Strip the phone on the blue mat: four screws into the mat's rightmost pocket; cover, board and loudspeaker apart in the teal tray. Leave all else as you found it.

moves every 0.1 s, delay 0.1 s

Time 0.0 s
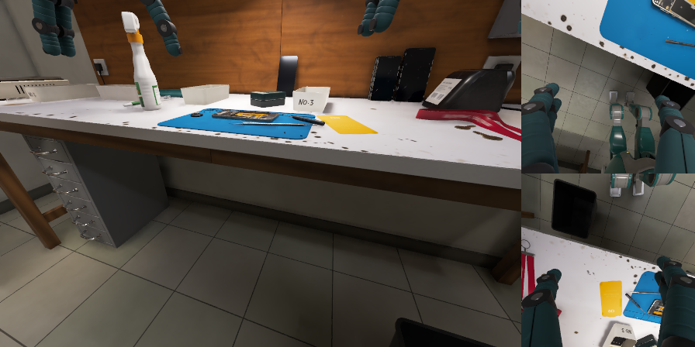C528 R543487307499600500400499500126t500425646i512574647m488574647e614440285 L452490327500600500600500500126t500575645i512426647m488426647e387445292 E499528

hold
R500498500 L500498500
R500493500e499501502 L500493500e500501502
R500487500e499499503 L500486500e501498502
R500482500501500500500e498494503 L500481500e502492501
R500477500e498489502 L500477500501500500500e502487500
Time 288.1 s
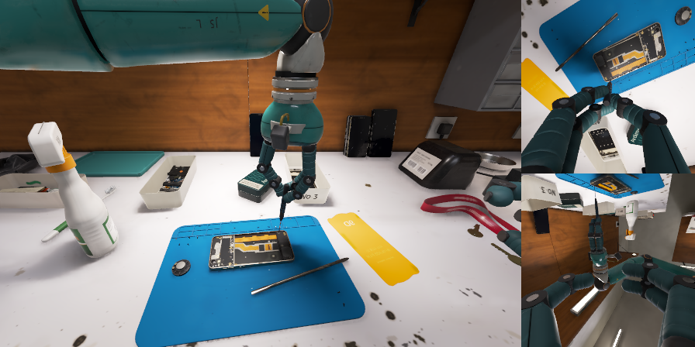C528 R553528287413500549451500413033t500474630i512525631m488524631e620518186 L510545322500600500405500531000t500509645i512493647m488503643e442489290 E499529

L500502502500469500500
L500502502500470500500
L499501502500481500500
L499501501500493500500
hold
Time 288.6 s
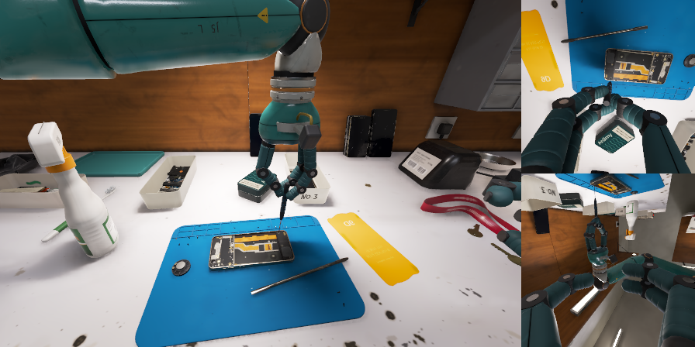C528 R553528287413500549451500413033t500474630i512525631m488524631e620518186 L510545323500600500401500485000t500509645i512493647m488503643e442491289 E499529

hold
L500497500
L500493500500504500500
L501493499500524500500
L501497497500545500500
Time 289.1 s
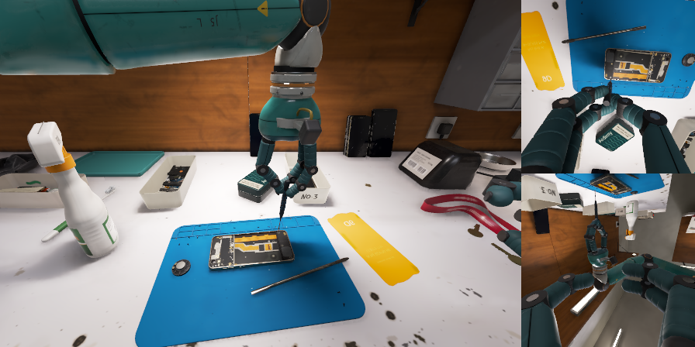C528 R553528287413500549451500413033t500474630i512525631m488524631e620518186 L510543323500600500400500491000t500509645i512493647m488503643e442490289 E499529

L500500496500554500500
L501500496499555501500
L500500496500556501500
L499500496500556500500
L497500498499556500500
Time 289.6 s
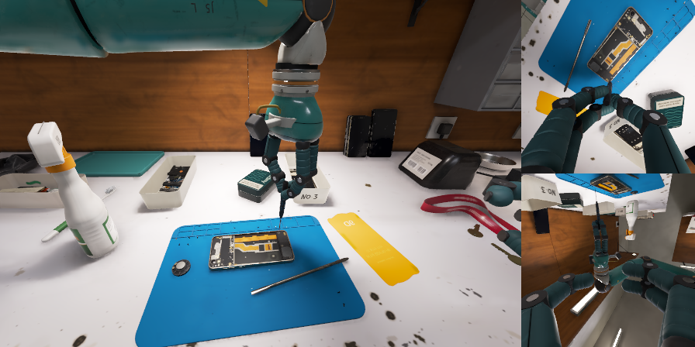C528 R553528287413500549451500413033t500474630i512525631m488524631e620518186 L510543320500600501440499580000t500509645i512493647m488503643e441486290 E499529

L497500498499556500500
L497500498500556500500
L497500498500556500500
L496500499500556500500
L496500501499556500500
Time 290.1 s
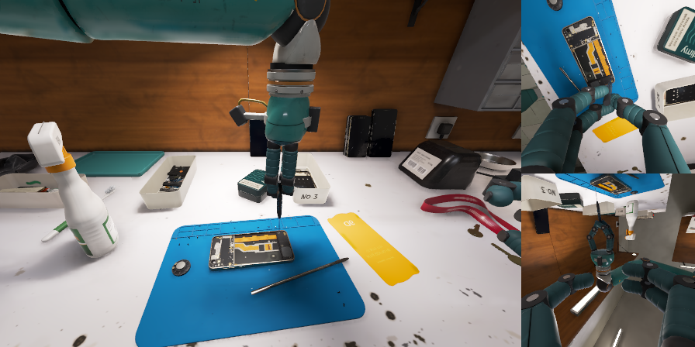C528 R553528287413500549451500413033t500474630i512525631m488524631e620518186 L508543319500600500539500592000t500509645i512493647m488503643e438482291 E499529

L496500502500556500500
L496500502500556500500
L497500502500556500500
L498500503500556500500
L499500504500556500500
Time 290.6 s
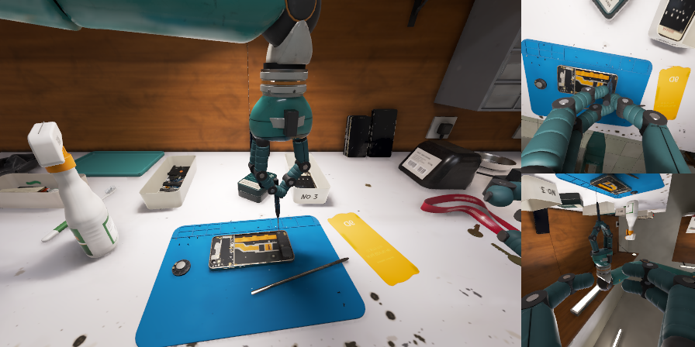C528 R553528287413500549451500413033t500474630i512525631m488524631e620518186 L507543320500600500599500513000t500509645i512493647m488503643e437479292 E499529

L499500504500556500500
L500500504500556500500
L501500504500556500500
L502500504500556500500
L503500503500556501500
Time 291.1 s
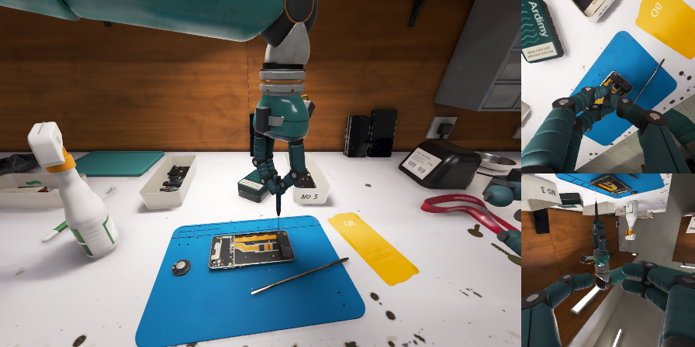C528 R553528287413500549451500413033t500474630i512525631m488524631e620518186 L507543322500600500560500420000t500509645i512493647m488503643e437477292 E499529

L504500502500556501500
L504500502500556500500
L503500502499556500500
L503500501499556500500
L504500499500556500500
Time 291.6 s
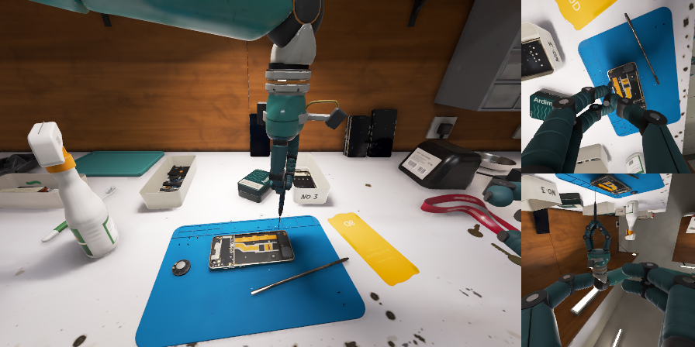C528 R553528287413500549451500413033t500474630i512525631m488524631e620518186 L508543324500600499461499408000t500509645i512493647m488503643e440475293 E499529

L504500499500552500500
L503500499500533500500
L501501500500512500500
hold
hold
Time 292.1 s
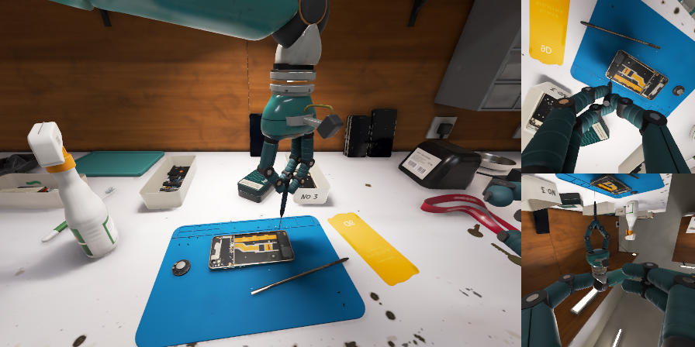C528 R553528287413500549451500413033t500474630i512525631m488524631e620518186 L510543323500600500415500447000t500509645i512493647m488503643e442474293 E499529

hold
L500501500
L500502500
L500503500
L500503500
L499503500
L499502500
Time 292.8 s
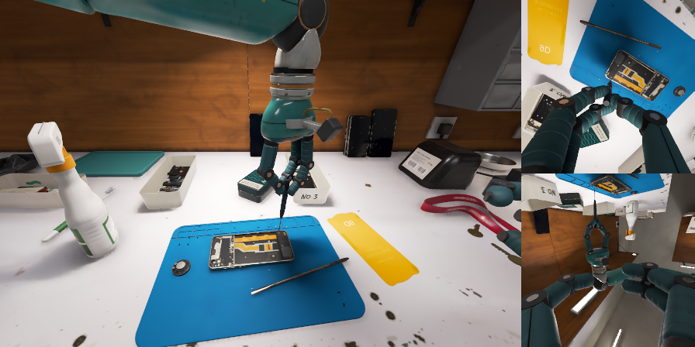C528 R553528287413500549451500413033t500474630i512525631m488524631e620518186 L510544323500600500416500446000t500509645i512493647m488503643e442475292 E499529

L500502500
L500502500
L500503500
L500500500
hold
